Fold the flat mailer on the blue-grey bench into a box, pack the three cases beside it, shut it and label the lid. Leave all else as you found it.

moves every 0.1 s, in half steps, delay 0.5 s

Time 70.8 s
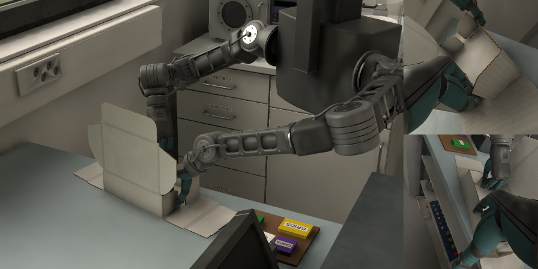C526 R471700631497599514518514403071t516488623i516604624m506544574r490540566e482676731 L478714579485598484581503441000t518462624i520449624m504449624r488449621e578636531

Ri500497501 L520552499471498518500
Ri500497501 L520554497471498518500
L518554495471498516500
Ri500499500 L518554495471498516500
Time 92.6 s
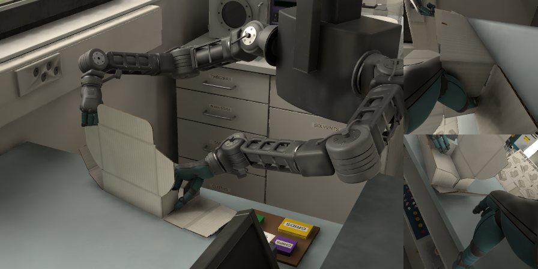C526 R415697659492599491509492401071t515487623i516604624m506543575r490540566e483671739 L479714581452566442580505440000t514464625i520451623m504449624r487449621e581652531

Rm500508500
hold
hold
R515510481496496500500
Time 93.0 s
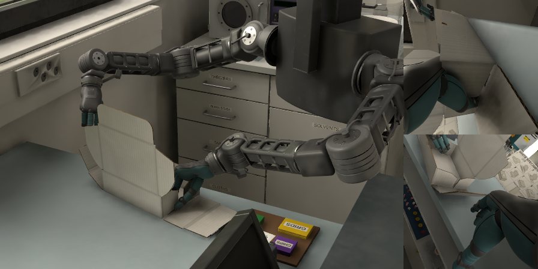C526 R415697659492599491509492401096t515487623i523606624m506598625r490540566e483671739 L479714581452566442580505440000t514464625i520451623m504449624r487449621e581652531

R526514462492492500500
R536506458488486499500
R538492462486482499500
R540484462484478497500
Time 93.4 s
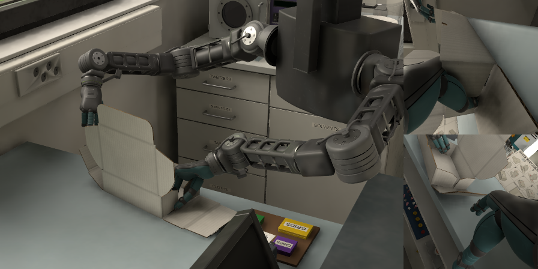C526 R415697659492599491509492401096t515487623i523606624m506606625r490540566e483671739 L479714581452566442580505440000t514464625i520451623m504449624r487449621e581652531

R542484460484476497500t500503501i501498501m500497500
R543488455486474497500
R545492451488474497500t500505502i500496501m500495500e492512470
R547494447490476497500t500509502m500498500r500500499
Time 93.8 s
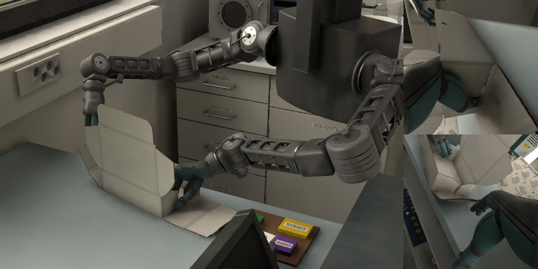C526 R419698651493598484517485403096t515487623i523606624m506606625r490540566e483674736 L479714581452566442580505440000t514464625i520451623m504449624r487449621e581652531

R547498447492476496500t500517503i500495502m500495501r500500497
R547500451496478498500t500526502i500490502m500490501
R543502455500482502500t501525501i500489502m500489501r500500497
R540508460500484504500t501523498i500489502m500489500r500500497
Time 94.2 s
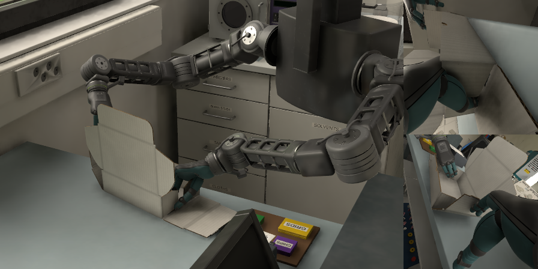C526 R427694641499596472534474409096t515490624i524603625m506604625r490540566e482678730 L479714581452566442580505440000t514464625i520451623m504449624r487449621e581652531

R536514466498484504500t501513497i500493500m500492499r500500497
R528522472494486506500t499487498i502499497m500494499r500500504
R519528479491486511500t499480499i502506496m500499499
R513530483489486513500t499479499i502512496m500504500
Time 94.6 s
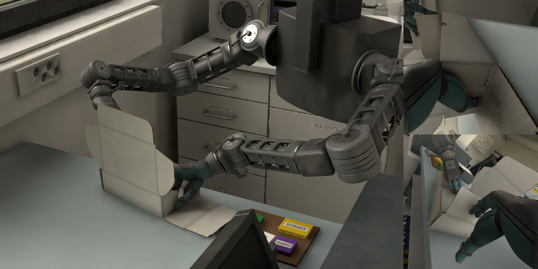C526 R436693630505595468548470418066t515513628i523593628m506595626r490540563e480680722 L479714581452566442580505440000t514464625i520451623m504449623r487449621e581652531

R509530487489486515500t500494499i502507497m501500500
R506528492491488515500t500498500i501504498m501500500
R504526494493488516500t500503500i500496500m500496500
R504522494495490518500t500507500i499493502
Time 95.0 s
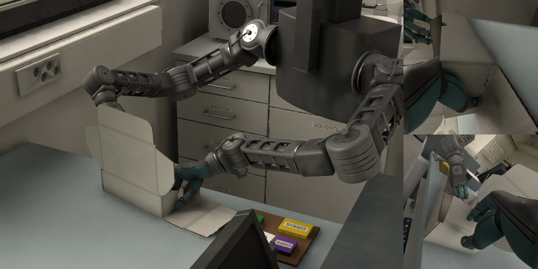C526 R442695623504594466558470424048t516520625i523580627m506585625r490540563e481683718 L479714581452566442580505440000t514464625i520451623m504449623r487449621e581652531

R502520496495492520500t501512499i499491502m500496500r500500497
R500516498497492520500t500507500i499494502m500498500
R500514502499494520500t500505499i499493500m500497499
R502512502499496518500t500504500i500494500m500496500r500500499
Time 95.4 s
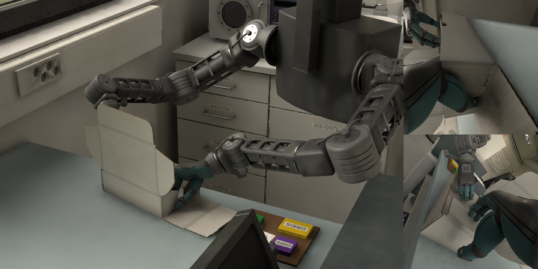C526 R442700620498591458568471433065t515508625i525589623m507586625r490540566e482685717 L479714581452566442580505440000t514464625i520451623m504449624r487449621e581652531

R502510502497498518500i500494500m500496500
R502508502497498518500t500503500i500494500m500496500
R502508502497500518500t500502500
R502508502495502514500
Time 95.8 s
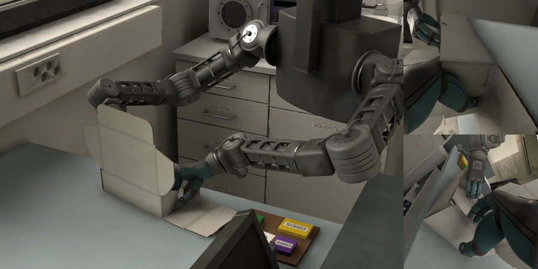C526 R441703618486588455577481439049t515518624i523582625m506582625r490540563e483686718 L479714581452566442580505440000t514464625i520451623m504449623r487449621e581652531

R502510502493504512500t500503500i500493500m500497500
R504508502495504510500t500503500i500493500
R504506502498504506500t500503500i500493500m500497500r500501499
R504506502502502504500t500504499i499493499m500497499
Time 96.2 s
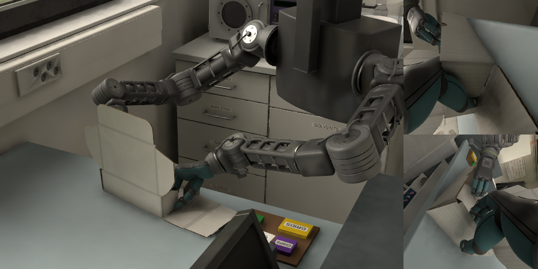C526 R440704618477585453580489441042t516521624i524580625m506577625r490540563e484686720 L479714581452566442580505440000t514464625i520451623m504449624r487449621e581652531

R506506502502502504500i499493499m500497500
R506506502502504504500t500504499i499493499m500497500
R504508502504506504500t500504499
R504508502504506504500t500505499i500493499m500497499r500500499
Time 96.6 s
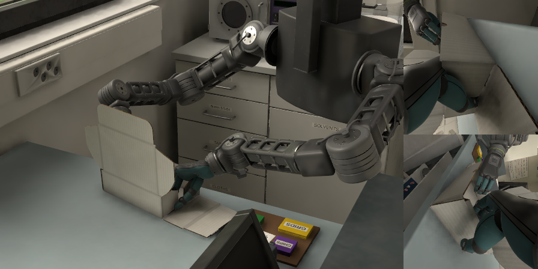C526 R440705618468581450579494439036t516525624i524576626m506574625r490541563e486687723 L479714581452566442580505440000t514464625i520451623m504449624r487449621e581652531

R504508502504504504500t500505499i500493499m500497499
R508512500t500505499i500493499m500496499
R508514500t500505499i499493499m500496500r500500499
R504514502t500506499i499493499m500496500
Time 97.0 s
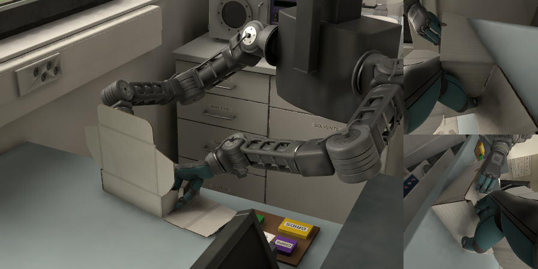C526 R440706618465581453578497437027t516529623i523572625m506571625r490541562e486687724 L479714581452566442580505440000t514464625i520451623m504449624r487449621e581652531

R500512506t501507498i499493499m500497499
R500508506498500496500t501509498i500492499m500496499
R500506504496500494500t502509497i500491498m500495498r500500499
R502506504t502509497i499489497m500494498
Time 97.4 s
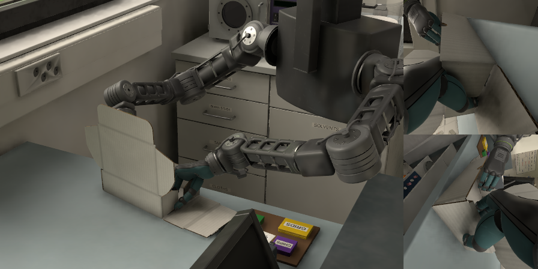C526 R441707617462581455576500436018t516534622i523568625m506566624r490541561e487687724 L479714581452566442580505440000t514464625i520451623m504449623r487449621e581652531

Rt502510497i499488497m499493498
Rt502511496
Rt502513496i499488497m499492497r500501499
Rt502514495i498487497m500492497
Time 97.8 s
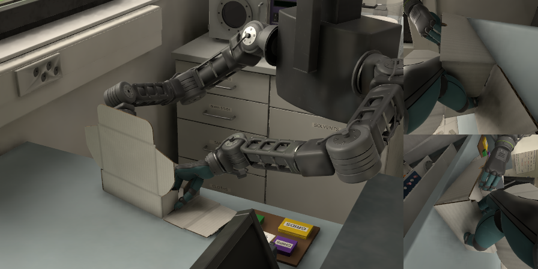C526 R440707618464581453577497436014t515537622i524567625m506565624r490541560e487688724 L479714581452566442580506440000t514464625i520451623m504449624r487449621e581652531

Rt502516495m500491497
R502504504498500496500t503517494i498486496m500490497
R502502504493500490500t503518493i498485495m500490496r500500499
R502500504489500487500t503519492i498484495m499488495
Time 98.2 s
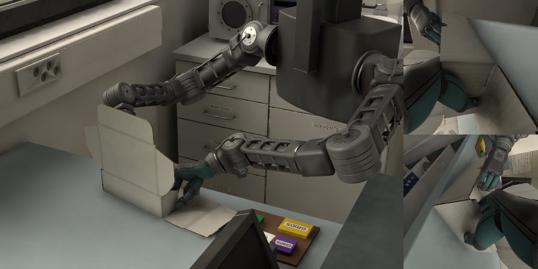C526 R440707618464581453577496436013t515537622i524566625m506564624r490542559e487688724 L479714581452566442580506440000t514464625i520451623m504449624r487449621e581652531

R500496504487500483500
R500494504485500483500t504521491i497483494m499486494
R500494504487502485500t505522490i497483494r499501499
R502496504491502490500t505523490i497483494m500485493
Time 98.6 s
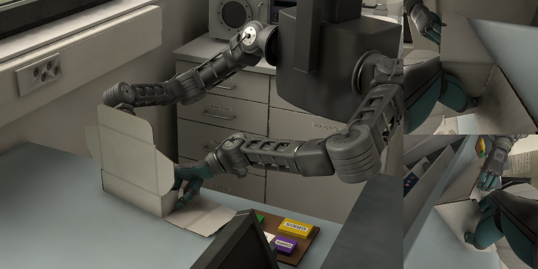C526 R440707618466581452577494436011t515538622i524565625m506564624r490542558e488688724 L479714581452566442580506440000t514464625i520451623m504449624r487449621e581652531

R502496502t505524489m499484492
R504498502504500506500
R506500500513500515500
R506502498519500523500
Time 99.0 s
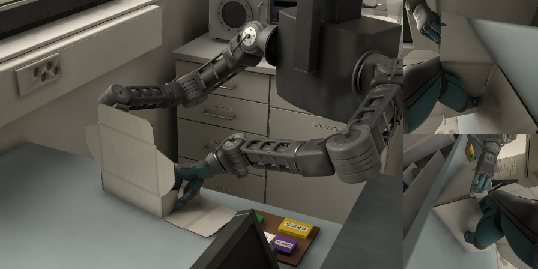C526 R440707618475579444575480437010t515539622i524564625m506564625r490542558e489690723 L479714581452566442579506440000t514464625i520451624m504449624r487449621e581652531

R506504498521500525500
R506502500515500517500
hold
hold
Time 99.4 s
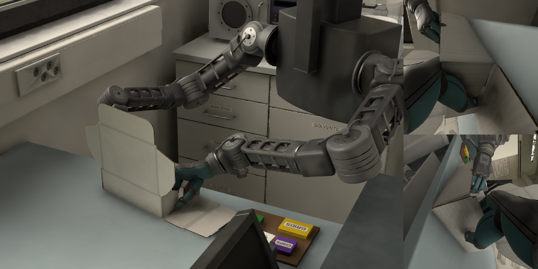C526 R440706618474580445575481437009t514539622i523563625m505564625r489543557e489690724 L479714581451566443579506439000t514464625i520451624m504449624r487449621e581652531

R502502504491500490500t504525488i498483494m500487494r500500499
R500502504483500481500
R500500506479500475500
R500494506478500473500
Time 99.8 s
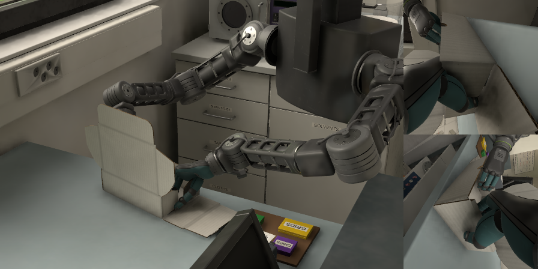C526 R440707618462581455576500436009t516538622i523563625m505561624r489543557e486687724 L479714581452566442580506440000t514464625i520451624m504449624r487449621e581652531

R500492504481502475500
R500494504483502481500
R502496504489500489500t506523489m500484492
R502496502498500498500
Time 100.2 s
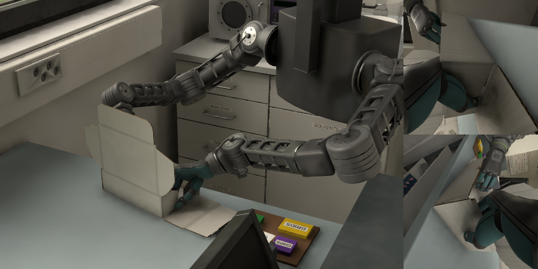C526 R440707618470580449576488436008t515539622i524562625m505562624r489543556e488689724 L479714581452566442580506440000t514464625i520451623m504449624r487449621e581652531

R504500500511500511500e489484511
R506502500519500523500
R508504498526500533500
R508506498528500532500
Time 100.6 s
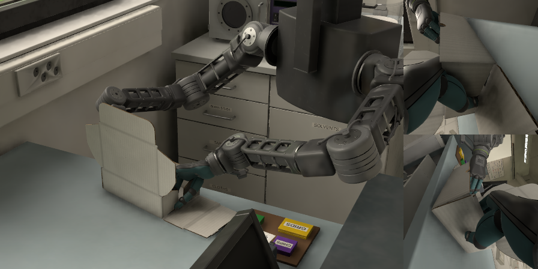C526 R440705618482577439573469439008t514540622i524562625m505564625r489543556e490692722 L479714581451566443579506439000t514464625i520451624m504449624r487450621e581652531

R506504500517500521500
R506504502506500508500
hold
R504502504
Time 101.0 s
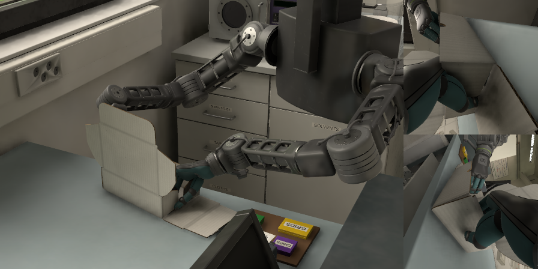C526 R440706618473580446576483437008t515539622i524562625m506563625r489543556e487688724 L479714581451566443579506439000t514464625i520451624m504449624r487450621e581652531

R504504504t503522490i498486495m500489494
R506518502t502517493i498488496m500491496
R506530500t502514494i498490496m499493496
R508538500t502512495i499492497m499494497
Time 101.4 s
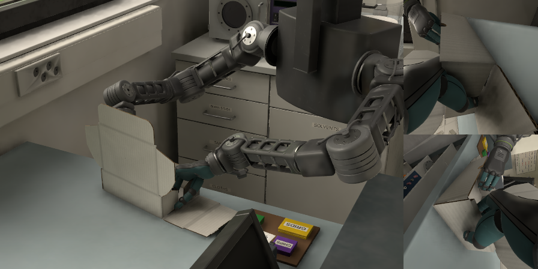C526 R440706618462581455577500436007t517539622i523561625m506561624r489543556e486686725 L479714581452566442580506440000t514464625i520451624m504449624r487450621e581652531

R508546500t503510497i499494498m500495498
R508544502t501510497m500498500
R508550504t501510497
R508550504t501510497i500498500
R508550506t501510497
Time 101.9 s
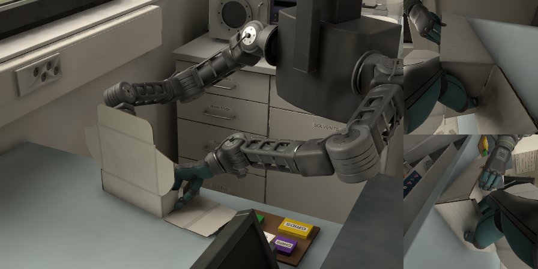C526 R440708618462580454577500436006t516539622i523560624m506559623r489543556e487687725 L479714581452566442580505440000t514464625i520452623m504449623r487450621e581652531

R508548506
R508550506
Rt502510497
Rm500501501
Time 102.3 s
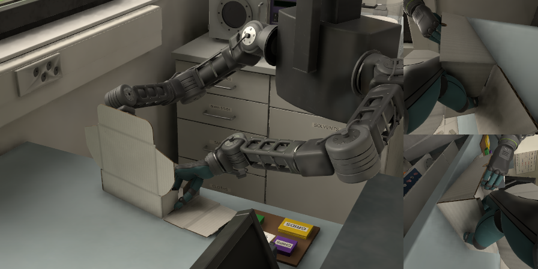C526 R440709617461579454577501436006t515536623i522557623m506558622r489544555e487687725 L479714581452566442580505440000t514464625i520452623m504449623r487450621e581652531

hold
Rt502510497
hold
hold
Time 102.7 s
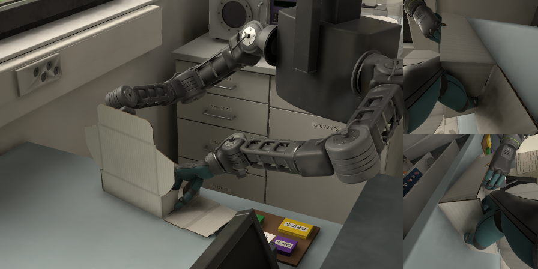C526 R440710617460579454576501436006t515536623i523557624m506557622r489543554e487687725 L479714581452566442580505440000t514464625i520452623m504449623r487450621e581652531

R508524506t503518493i499495498m500496498r501499502 L522534499t501492498i500502500r500501500
R506502506t504527488i499490496m500491496 L528520506t500501500i500501500m500501500r500501500
R506500504m500492496 L527514510t500503500i500499499m500498500r500498500
R508500504t504527487i498486494m499489495 L521508509t500504500i500496500m500496500r500496500
L510498503t501507499i500487501m500489500r500488500
Rt504527487i497485494m499488494 L506482502t501500500i501494501m500496501r500494500
L512452507t501510499i501486500m500486501r500488500
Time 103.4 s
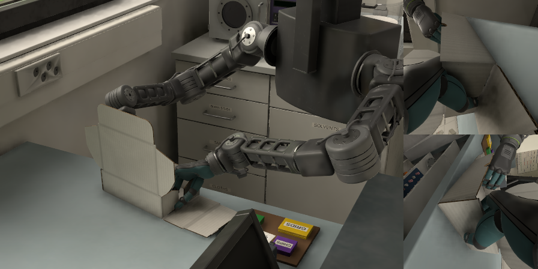C526 R440710617461581455576501436005t515538623i523557624m506557623r490543555e487687725 L480714581453566442580504440001t514465625i519450625m504449624r487449622e581652531

L523428513t501504500i501493500m500492501r500492500e507456490
L537422518t500515500i501482501m500483501r500482500
Rt503521491i497489496m500492497r500501499 L545430519t500517500i501480501m500481501r501485501
R500504500t502519492i498491496m500493497 L547448519t500514500m500484500r500487501
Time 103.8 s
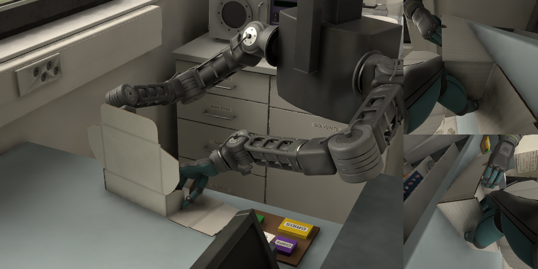C526 R441709618462581455577500436004t515538623i524557624m506557623r490543556e487687725 L483712582453566441580504440015t514471625i519441625m504441624r487440621e581651530

L541466514r500491500
Ri498490496 L522484507
L506496502m500499500
L500502500
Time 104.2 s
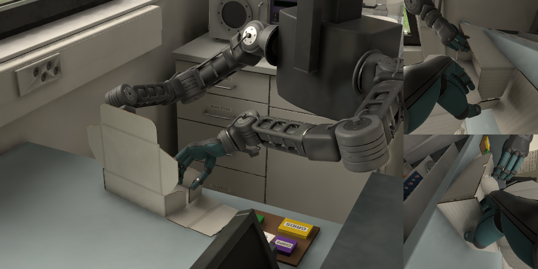C526 R441709618462581455577500436004t515538623i524557624m506557623r490543556e487687725 L490696586452566441580504440046t515484625i521423626m504423626r487423622e584642527

Lr500499500
hold
hold
L498502500
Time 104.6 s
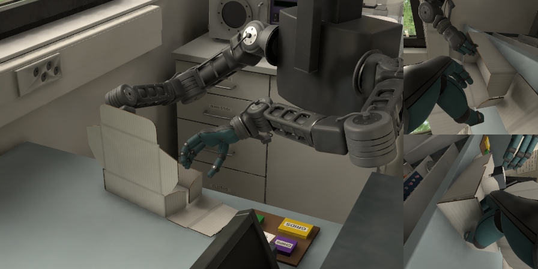C526 R441709618462581455577500436004t515538623i523557624m507557623r490544555e487687725 L495691587453566441580504440062t515492625i521415626m504415625r487415622e587640526

R498500498 L494500498
R496500496 L492500496
L494500496
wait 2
R482498507500490500500 L507496520516486491500t500504500i500496500m500496500r500496500e480494509
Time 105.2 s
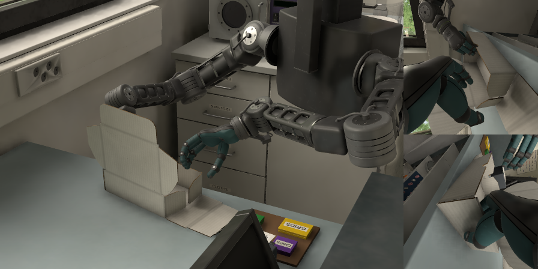C526 R441709618463581455577500436004t515538623i523557624m507557623r490544555e487687725 L495691587453566441580504440062t515492625i521415626m504415625r487414622e586640526

R463496514500478500500 L514488539533470482500t500516500i500484500m500484500r500484500
R437496520500468500500 L517482559551456475500t500519499i500483500m500480500r500481500
R423498522500460500500 L524482571562444468500t500514498
R419498521500458500500t503520492i499489495m499492496 L528480576566440464500i500494498r500494499e450522533
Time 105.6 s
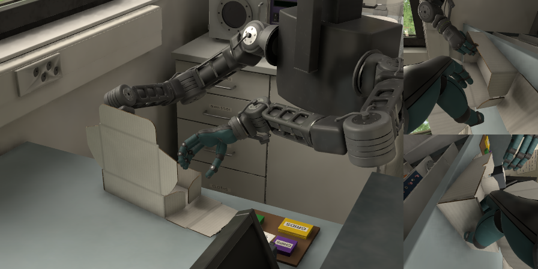C526 R440709617463581455577500436004t515538623i523557624m507557623r490544555e486687724 L495691587454567441581504441062t515492625i521415626m504415625r487414622e586640526

R421498521500460500500t503523490i498487495m499491496 L530482572564442466500
R433500518500466500500t503526488i498486494m499489495r500499501 L525486559554450471500
R451500513500474500500t504528487i497485494m499488494 L521492545543462477500i500497499
R474502507t504529487 L511496525523480489500
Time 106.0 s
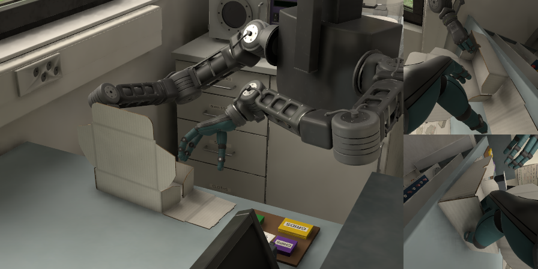C526 R429709621473581448589500454004t515538623i523557624m507557623r490544555e480683715 L500689599483589459595504469096t515510624i521398625m504396626r487395622e577642532

R492502502502496502500
hold
Rt502521491i498487495m500491496r500500499 L500500498500500500500
R500500500500502500500t502519492i498488495m500492496 L500500498
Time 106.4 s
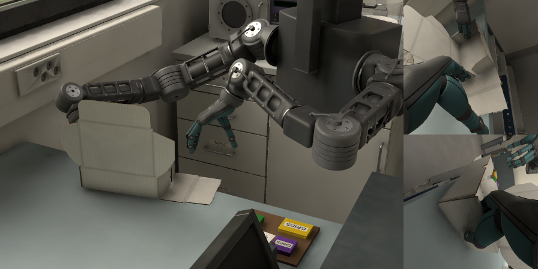C526 R415708624488581442598499479004t515538623i524557624m506557623r490543556e472673699 L506686614513599497599487504096t515511623i521397625m504394625r487393621e571648537

hold
hold
Rt501515494i499491496m499494497 L504518504
R500498500t500505498i500497499m500498499 L508538508
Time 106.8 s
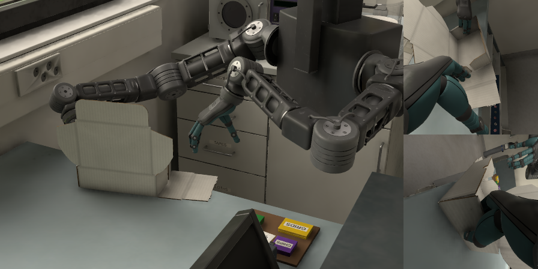C526 R414709625488581442598500481004t515539623i523557625m506557624r490543556e471672697 L507686615514599501599486506096t515512623i521395625m504394625r487393621e571649537

Rt500499500i500501500m500501500 L515560511500502500500
R500496500t500497500i500503500m500503500 L517570513
R500484500t500496500i500505500m500505500 L515562513500502500500
R498468500i500503500m500503500r500499503 L511546509e504516502
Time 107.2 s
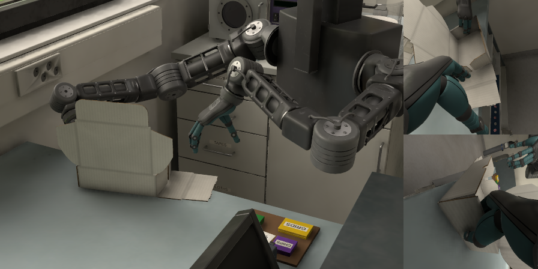C526 R414709625488581443598500480004t515538623i523557625m506557624r490543555e471672698 L507687615514599501599486506096t515512623i521395625m504394625r487393621e571650537

R498452500t500491501i500509501m500509501r500498505 L506524506
R500440498i500506501m500507501r500497506 L502508500
R512432497506508496500t500481501i500517500m500517501r500498506
R524436495512520491500t500473500i500525500m500523501r500499505
